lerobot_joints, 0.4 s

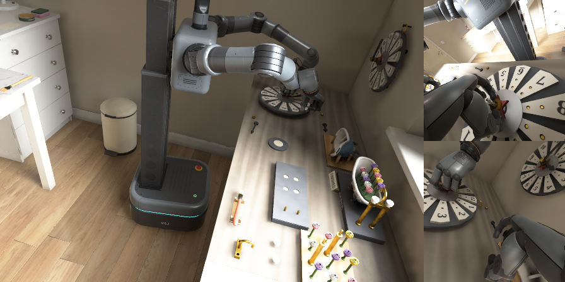R joints 107 67 -113 117 71 -31 50, 595 -83 877, 1 0 -100, 82 57 0, 21, tips 17 20 108, 26 72 109, 6 44 75, -13 40 67. L joints 84 57 -86 79 136 -84 -101, 557 172 822, 1 -1 -100, 68 73 0, 11, tips 19 -27 108, 25 -64 109, 6 -45 63, -13 -42 57. Torso joints 530. Base. Camera 117 -1282 1530, 5 80 -60, 99 5 15
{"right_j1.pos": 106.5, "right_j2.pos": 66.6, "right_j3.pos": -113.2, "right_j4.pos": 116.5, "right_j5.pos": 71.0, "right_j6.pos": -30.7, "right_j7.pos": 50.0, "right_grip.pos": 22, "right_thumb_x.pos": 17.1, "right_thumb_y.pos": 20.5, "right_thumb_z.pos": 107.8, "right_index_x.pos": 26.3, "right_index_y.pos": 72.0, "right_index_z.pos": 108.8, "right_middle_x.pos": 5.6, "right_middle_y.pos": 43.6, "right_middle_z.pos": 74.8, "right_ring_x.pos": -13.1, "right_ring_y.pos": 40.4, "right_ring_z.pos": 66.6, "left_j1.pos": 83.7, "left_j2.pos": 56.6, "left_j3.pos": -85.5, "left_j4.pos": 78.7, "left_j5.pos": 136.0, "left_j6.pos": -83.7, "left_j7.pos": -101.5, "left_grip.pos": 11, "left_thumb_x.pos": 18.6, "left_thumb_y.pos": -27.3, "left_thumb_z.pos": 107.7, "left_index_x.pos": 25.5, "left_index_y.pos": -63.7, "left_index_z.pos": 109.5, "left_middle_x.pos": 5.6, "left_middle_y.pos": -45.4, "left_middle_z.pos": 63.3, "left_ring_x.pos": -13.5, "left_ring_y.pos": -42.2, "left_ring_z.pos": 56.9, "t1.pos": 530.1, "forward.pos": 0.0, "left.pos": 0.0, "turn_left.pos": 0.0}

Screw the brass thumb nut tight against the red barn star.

{"right_j1.pos": 106.5, "right_j2.pos": 66.5, "right_j3.pos": -113.2, "right_j4.pos": 116.5, "right_j5.pos": 71.1, "right_j6.pos": -30.6, "right_j7.pos": 50.0, "right_grip.pos": 22, "right_thumb_x.pos": 17.0, "right_thumb_y.pos": 19.6, "right_thumb_z.pos": 107.7, "right_index_x.pos": 26.3, "right_index_y.pos": 71.4, "right_index_z.pos": 108.9, "right_middle_x.pos": 5.6, "right_middle_y.pos": 43.7, "right_middle_z.pos": 74.5, "right_ring_x.pos": -13.3, "right_ring_y.pos": 40.4, "right_ring_z.pos": 65.9, "left_j1.pos": 83.6, "left_j2.pos": 54.0, "left_j3.pos": -84.8, "left_j4.pos": 76.4, "left_j5.pos": 134.2, "left_j6.pos": -88.4, "left_j7.pos": -106.5, "left_grip.pos": 0, "left_thumb_x.pos": 18.9, "left_thumb_y.pos": -43.7, "left_thumb_z.pos": 100.8, "left_index_x.pos": 24.5, "left_index_y.pos": -46.9, "left_index_z.pos": 99.8, "left_middle_x.pos": 5.6, "left_middle_y.pos": -45.4, "left_middle_z.pos": 63.2, "left_ring_x.pos": -13.3, "left_ring_y.pos": -41.5, "left_ring_z.pos": 57.6, "t1.pos": 530.1, "forward.pos": 0.0, "left.pos": 0.0, "turn_left.pos": 0.0}
